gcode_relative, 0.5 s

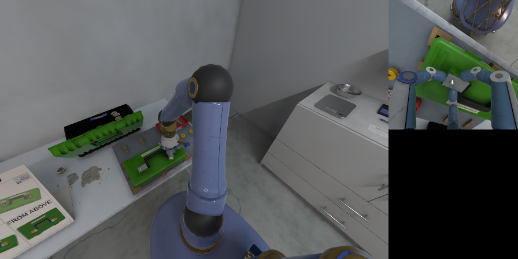R 406 -129 64, 2 3 -100, 12 99 3, 30, tips 0 -23 132, 20 11 132, -21 11 133. Base. Camera -3 96 724, 49 -47 -73, -69 -72 0

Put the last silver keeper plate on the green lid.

G91 G1 X-0.1 Y0.1 Z1.4 A0.0 B0.0 C1.3 S33.8
M100 (thumb) 0.0 -3.5 0.2
M100 (index) 8.8 2.7 3.1
M100 (middle) -10.2 2.0 3.4
